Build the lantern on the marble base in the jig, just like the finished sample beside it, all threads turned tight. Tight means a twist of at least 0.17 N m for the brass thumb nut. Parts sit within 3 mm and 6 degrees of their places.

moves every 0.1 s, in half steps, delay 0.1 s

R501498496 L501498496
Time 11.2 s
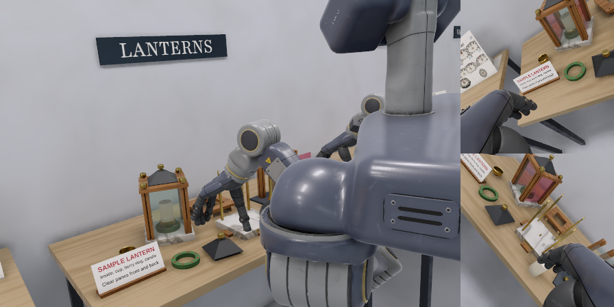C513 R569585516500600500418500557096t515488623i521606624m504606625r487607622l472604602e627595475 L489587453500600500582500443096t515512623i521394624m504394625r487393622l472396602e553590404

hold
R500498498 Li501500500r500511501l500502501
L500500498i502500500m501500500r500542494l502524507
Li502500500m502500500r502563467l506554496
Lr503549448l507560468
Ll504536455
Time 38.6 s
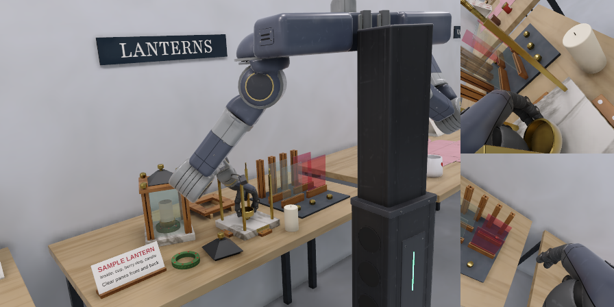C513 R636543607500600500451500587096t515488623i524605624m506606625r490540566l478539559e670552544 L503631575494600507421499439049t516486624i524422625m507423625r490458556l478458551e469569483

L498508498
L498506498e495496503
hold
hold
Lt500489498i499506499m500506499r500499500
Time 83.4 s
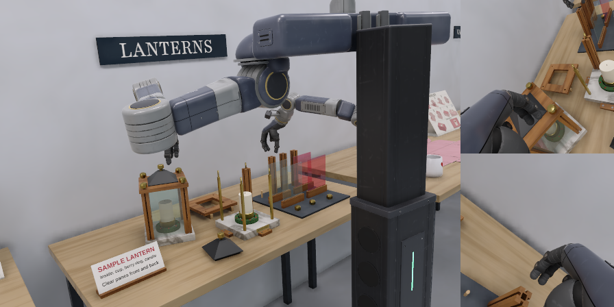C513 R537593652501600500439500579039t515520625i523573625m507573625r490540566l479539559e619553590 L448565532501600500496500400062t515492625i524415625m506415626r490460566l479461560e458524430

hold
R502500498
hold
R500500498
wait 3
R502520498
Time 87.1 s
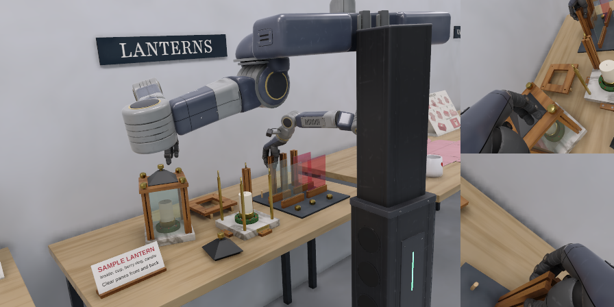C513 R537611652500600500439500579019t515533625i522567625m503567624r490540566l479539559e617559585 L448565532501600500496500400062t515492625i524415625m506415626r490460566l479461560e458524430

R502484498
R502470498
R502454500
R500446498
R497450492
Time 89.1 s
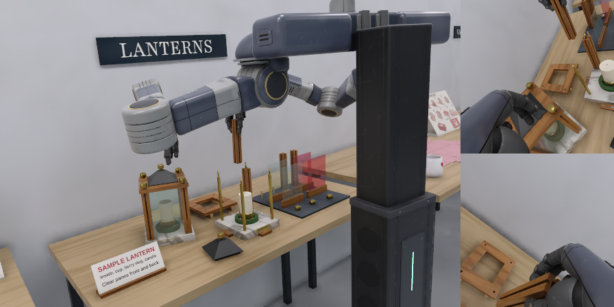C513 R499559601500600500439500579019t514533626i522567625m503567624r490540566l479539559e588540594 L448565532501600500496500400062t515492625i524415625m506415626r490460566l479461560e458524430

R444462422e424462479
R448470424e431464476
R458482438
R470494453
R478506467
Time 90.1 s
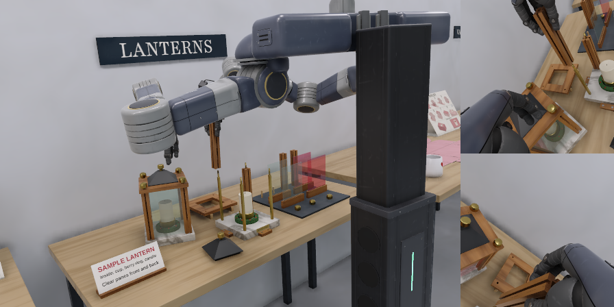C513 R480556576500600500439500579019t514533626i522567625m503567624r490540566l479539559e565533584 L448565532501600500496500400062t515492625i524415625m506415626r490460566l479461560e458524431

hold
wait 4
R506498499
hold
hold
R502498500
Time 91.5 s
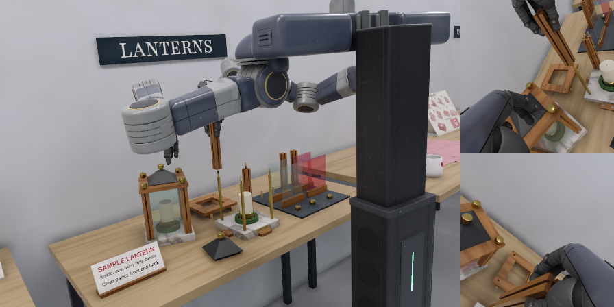C513 R480557577503600499438503578019t514533626i522567625m503567624r490540566l479539559e564533584 L448565532501600500496500400062t515492625i524415625m506415626r490460566l479461560e458524431

hold
hold
R505500497
R505502497
R504506499
R502508498
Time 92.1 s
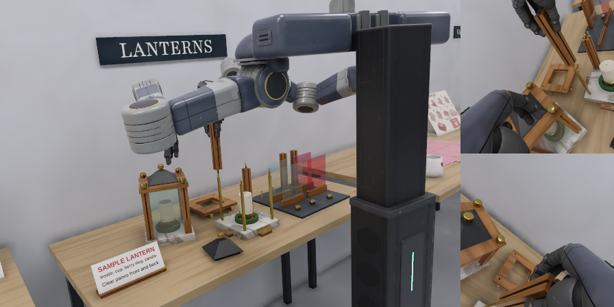C513 R481557576503600498438504578019t514533626i522567625m503567624r490540566l479539559e564533584 L448565532501600500496500400062t515492625i524415625m506415626r490460566l479461560e458524430

R502508498
R504508499
R504508501
R504508501
R504508499
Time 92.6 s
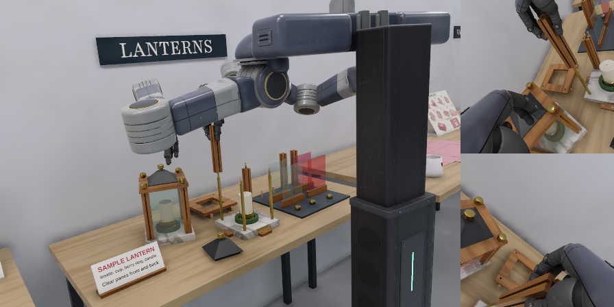C513 R481560576504600498438504578019t514533626i522567625m503567624r490540566l479539559e565535584 L448565532501600500496500400062t515492625i524415625m506415626r490460566l479461560e458524431

R502508498
R502508498
R502508498
R504508501e504500503
R504508501e504498503
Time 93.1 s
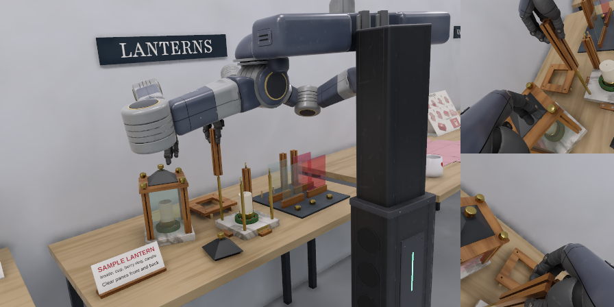C513 R480563576504600498438504578019t514533626i522567625m503567624r490540566l479539559e565536583 L448565532501600500496500400062t515492625i524415625m506415626r490460566l479461560e458524431

R502508498
R502508498
R504508499
R504508501
hold
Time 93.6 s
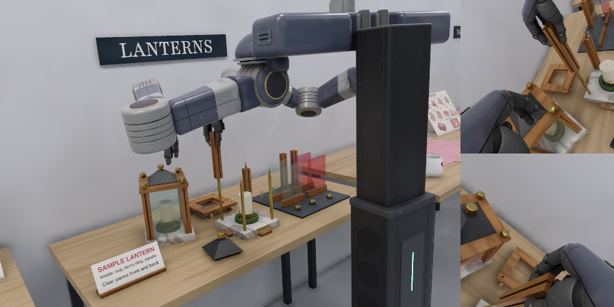C513 R481566576504600498438504578019t514533626i522567625m503567624r490540566l479539559e566537584 L448565532501600500496500400062t515492625i524415625m506415626r490460566l479461560e458524430

hold
hold
R504524499
R504552499
R504572499
R502578498e515534494
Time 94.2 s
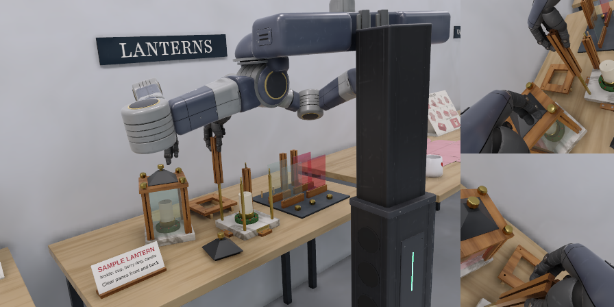C513 R481572576504600498438504578019t514533626i522567625m503567624r490540566l479539559e567541583 L448565532501600500496500400062t515492625i524415625m506415626r490460566l479461560e458524430

R502576498e513530494
R502570498e514530490
R502564498e512526489
R502558498
R504550499
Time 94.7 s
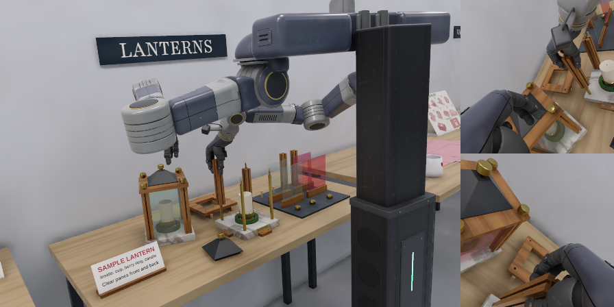C513 R481592576504600498438504578019t513533626i522567625m503567624r490540566l479539559e571549580 L448565532501600500496500400062t515492625i524415625m506415626r490460566l479461560e458524431

R502542498500498502500
R502536500
R502530498
R502522498
R502516498
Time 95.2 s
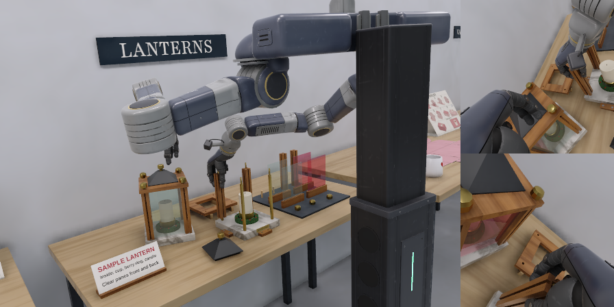C513 R480604576503600498437503578019t513533626i522567625m503567624r490540566l479539559e573554578 L448565532501600500496500400062t515492625i524415625m506415626r490460566l479461560e458524431

R502508498
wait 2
Rt500507498i500497499m500497499
Rt500499500i500499500m500499500
Rt500499500i500502500m500501500
Rt500498500i500503500m500503500
Rt500497500i500504500m500504500
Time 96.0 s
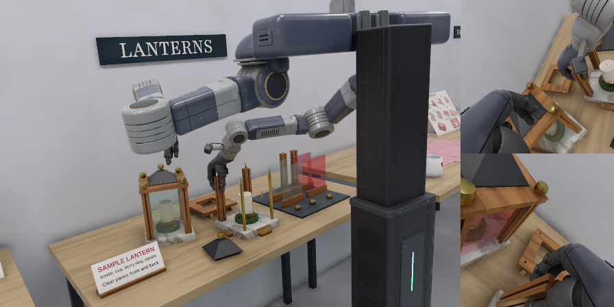C513 R480607576503600498437503578022t513531626i522568625m502568625r490540566l479539559e573555577 L448565532501600500496500400062t515492625i524415625m506415626r490460566l479461560e458524431

Rt501490499i500508500m500508500
R504498501t501488498i501507500m502508500
R504496501t501492499i501503500m503504501
R504484501i501498500m503498500
R502468500t501500500i501496500m502496500
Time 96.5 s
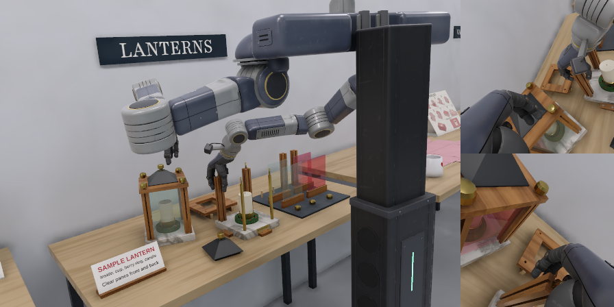C513 R481606576503600498437503578042t514520625i523577625m504577625r490540566l479539559e573555578 L448565532501600500496500400062t515492625i524415625m506415626r490460566l479461560e458524431

R502452498m501497500e490478511
R502442498e490474513
R504432501e488472513
R506430501e488470513
R511448508
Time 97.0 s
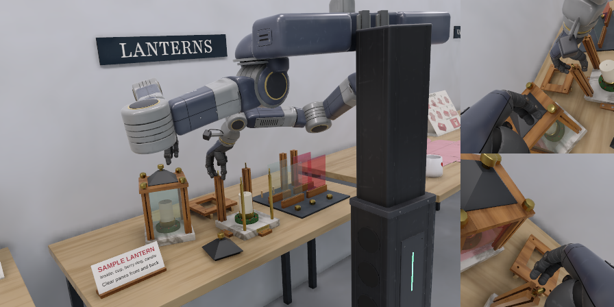C513 R480593576503600498437503578038t515520625i524573625m506573625r490540566l479539559e571550580 L448565532501600500496500400062t515492625i524415625m506415626r490460566l479461560e458524431

R520472519
R538484544
R556488564
R564492575500502500500e567508529
R568494578502502502500e571504528
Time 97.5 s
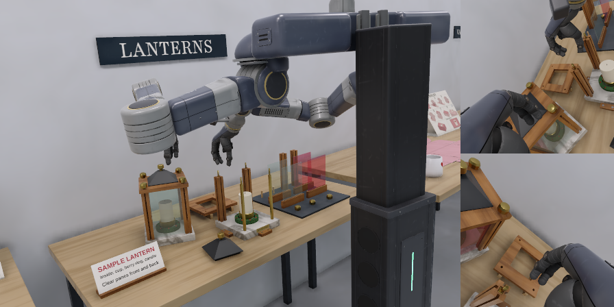C513 R488585585503600498437503578038t515520625i524573625m506573625r490540566l479539559e579548586 L448565532501600500496500400062t515492625i524415625m506415626r490460566l479461560e458524431

R568496580
R568498578
R568498578
R568498580e565502509
R568500580e564498507
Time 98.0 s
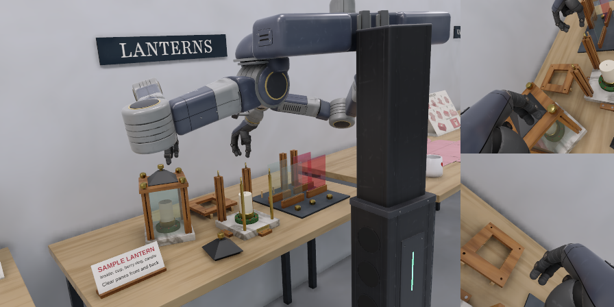C513 R506584608502600499438502578038t515520625i524573625m506573625r490540566l479539559e599551591 L448565532501600500496500400062t515492625i524415625m506415626r490460566l479461560e458524430

R568500580502502502500e558498502
R568500580
R570502580
R568502578
R568504578e538492499
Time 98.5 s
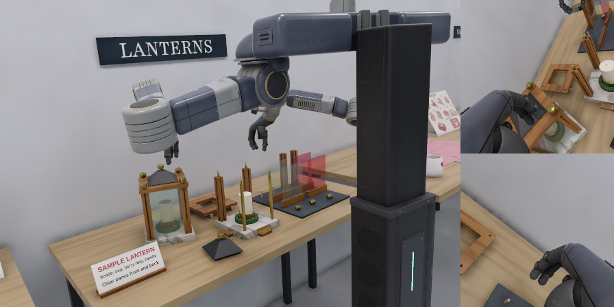C513 R524584630501600499438501579038t515520625i524573625m506573625r490540566l479539559e615551591 L448565532501600500496500400062t515492625i524415625m506415626r490460566l479461560e458524430

R568506580502502502500e536490501
R568508578
R563512573
R557516566
R545518553
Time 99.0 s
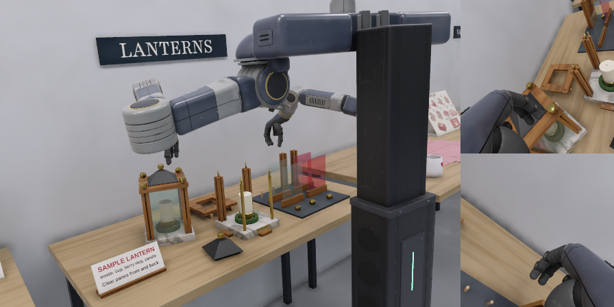C513 R542587652500600499439500579038t515520625i524573625m506573625r490540566l479539559e624549591 L448565532501600500496500400062t515492625i524415625m506415626r490460566l479461560e458524430

R535520539
R521522523
R513522512
R506512503
hold
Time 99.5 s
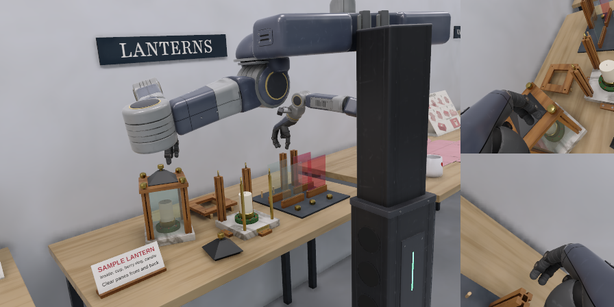C513 R550593662500600500439500579038t515520625i524573625m506573625r490540566l479539559e625550590 L448565532501600500496500400062t515492625i524415625m506415626r490460566l479461560e458524430

R502500498
hold
R502502498
R502518498e500502498
R503538496e499508494
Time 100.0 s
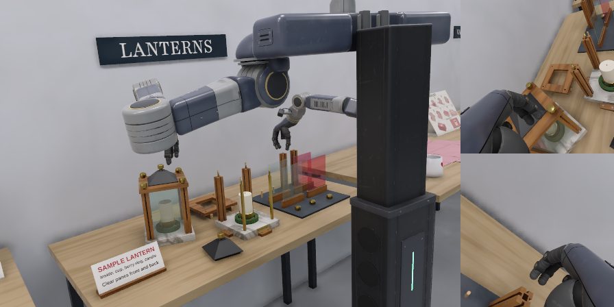C513 R550594663500600500439500579038t515520625i524573625m506573625r490540566l479539559e625550590 L448565532501600500496500400062t515492625i524415625m506415626r490460566l479461560e458524430

R503550496
R502552498
R502546498
R502538498
R500530498
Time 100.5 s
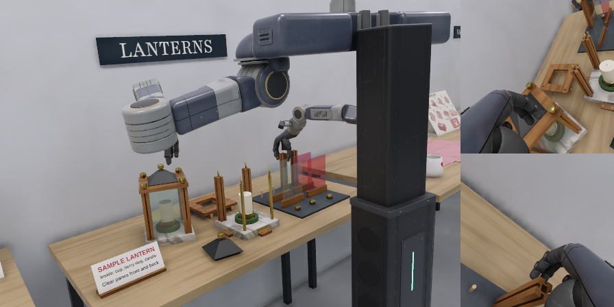C513 R550607662500600500439500579038t515520625i524573625m506573625r490540566l479539559e623554588 L448565532501600500496500400062t515492625i524415625m506415626r490460566l479461560e458524430

R500522498
hold
R502502498
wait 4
R500498498
hold
hold
hold
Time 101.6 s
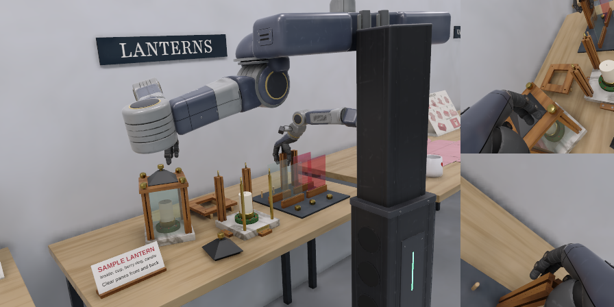C513 R550611662500600500439500579038t515520625i524573625m506573625r490540566l479539559e622556587 L448565532501600500496500400062t515492625i524415625m506415626r490460566l479461560e458524430

Rt501508500i498497500m498497501
Rt500510500i499496500m498494499
Rt501510500i499496500m498494499
Rt501510499i500495500m499494498
Rt501510499i500495500m500494499
Rt501512498i500495499m500494498
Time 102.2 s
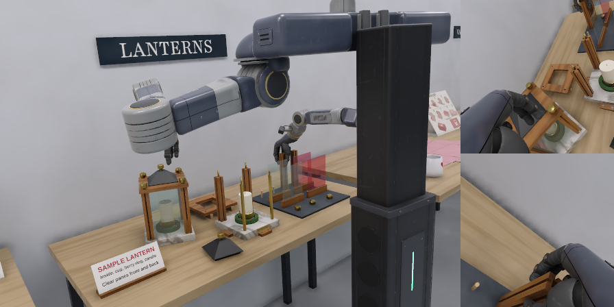C513 R550611662500600500439500579021t516531625i522568625m504567624r490540566l479539559e622556587 L448565532501600500496500400062t515492625i524415625m506415626r490460566l479461560e458524430

Rt500513497i500494499m500494498
Rt499513497
Rt499513497
Rt498513496m500494497
Rt499513496
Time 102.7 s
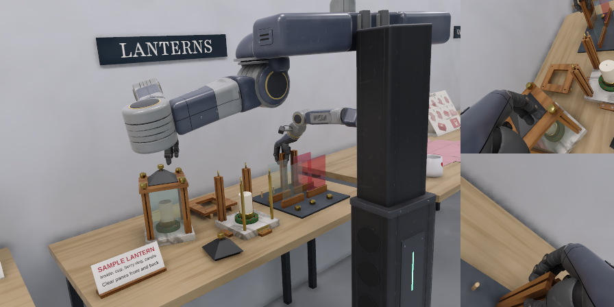C513 R550611662500600500439500579019t515533625i523568626m503566625r490540566l479539559e622556587 L448565532501600500496500400062t515492625i524415625m506415626r490460566l479461560e458524430

hold
R502498498
R502486498
R502470498
R502454500
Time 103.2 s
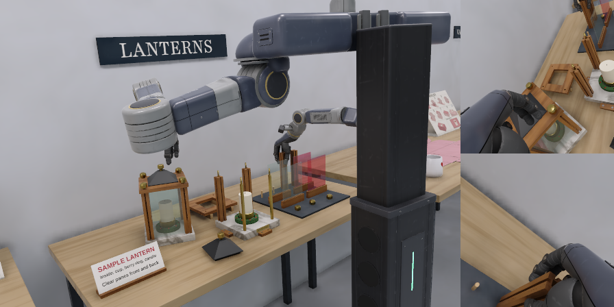C513 R550610662500600500439500579019t515533625i523568626m503567624r490540566l479539559e622556587 L448565532501600500496500400062t515492625i524415625m506415626r490460566l479461560e458524430

R500442498e510478514
R499424496502498500500e514470516
R499410490500496500500e512468518
R496408483500494500500e510468516
R491416477500492500500e508470513
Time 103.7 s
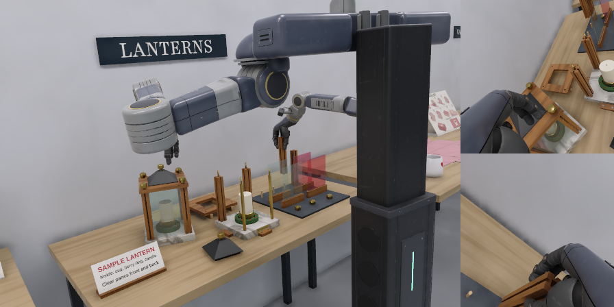C513 R550590661500600500437500578019t515533625i523568626m503567624r490540566l479539559e626550590 L448565532501600500496500400062t515492625i524415625m506415626r490460566l479461560e458524430

R488422470500488500500e506472513
R487428464498486500500e505474511
R484436455498482500500e503478508
R479442447500478500500e501482508
R476448440500476500500e501486506
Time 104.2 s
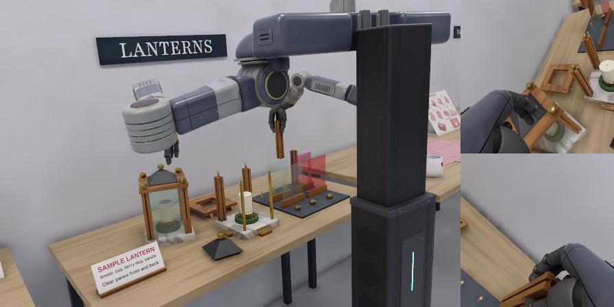C513 R545571651500600500427500569019t515533625i523568626m503567624r490540566l479539559e628543593 L448565532501600500496500400062t515492625i524415625m506415626r490460566l479461560e458524430

R473454434500474500500e497488506
R469462429500472500500e495490505
R468468423498470500500e489492507
R467474419498468500500e489496505
R465480414500464500500e485498504
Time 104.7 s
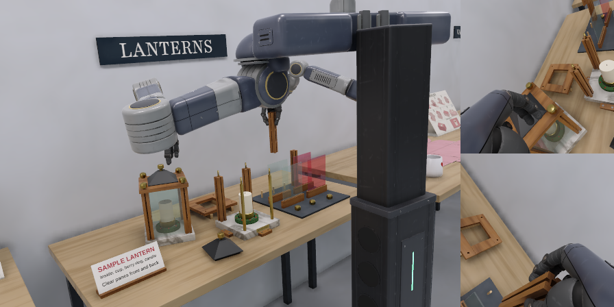C513 R537560632500600500412500547019t515533625i523568626m503567624r490540566l479539559e627540595 L448565532501600500496500400062t515492625i524415625m506415626r490460566l479461560e458524430

R464486410500464500500e481500505
R460488408500464502500e477502505
R460490408500462502500e473500506
R462492408498462500500
R462494408498464500500
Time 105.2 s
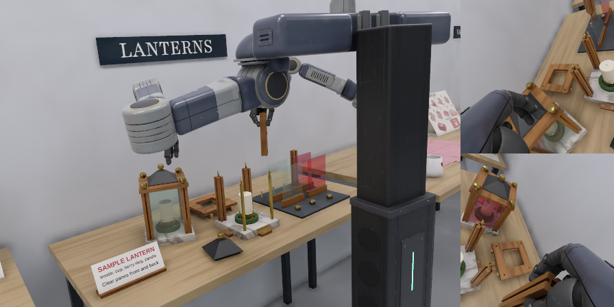C513 R526556607499600501401499513019t515533625i523568626m503567624r490540566l479539559e622540596 L448565532501600500496500400062t515492625i524415625m506415626r490460566l479461560e458524430

R462492408500464500500
R462492408500462500500
R462494408500462500500e451490505
R462494408500464500500e447488505
R462494406500464502500e441494500
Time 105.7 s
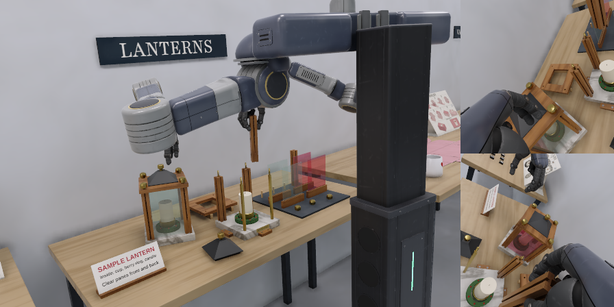C513 R515555582500600501402500478019t515533625i523568626m503567624r490540566l479539559e610538597 L448565532501600500496500400062t515492625i524415625m506415626r490460566l479461560e458524430

R462496406498462502500e436494497
R462498410498462500500
R465502416500466500500
R472504427500472502500
R481508447500480502500
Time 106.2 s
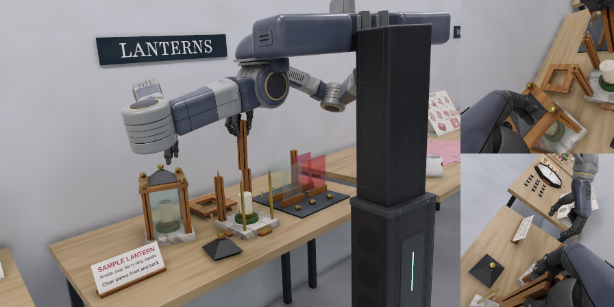C513 R504555557500600501416500446019t515533625i523568626m503567624r490540566l479539559e592536596 L448565532501600500496500400062t515492625i524415625m506415626r490460566l479461560e458524430

R490510466500486500500
R498506486
hold
hold
R502498498
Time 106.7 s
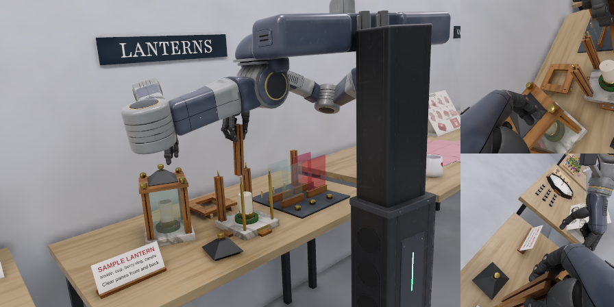C513 R501557551500600500421500439019t515533625i523568626m503567624r490540566l479539559e586537594 L448565532501600500496500400062t515492625i524415625m506415626r490460566l479461560e458524431

hold
R502500500496492497500
R501502504495488495500
R502500502497492495500
R504498501
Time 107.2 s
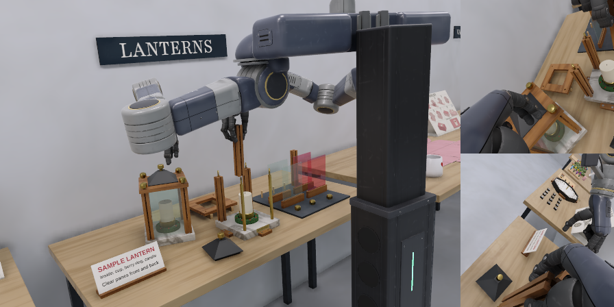C513 R501557552502600498424500435019t515533625i523568626m503567624r490540566l479539559e585537594 L448565532501600500496500400062t515492625i524415625m506415626r490460566l479461560e458524430

hold
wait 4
R504500501
hold
hold
hold
